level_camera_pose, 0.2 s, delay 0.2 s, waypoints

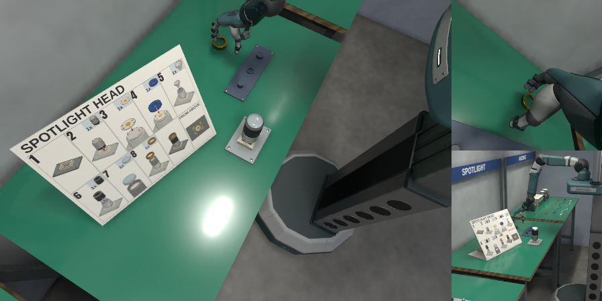R 55 663 680, 0 100 -1, -77 1 64, 74, tips 15 2 124, 24 91 126, 6 91 125. Camera 757, 7 92 40, 100 -8 0
R514666420500600499423501564074t500500500i500500500m500500500

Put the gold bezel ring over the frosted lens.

R511669433499600500426500567074
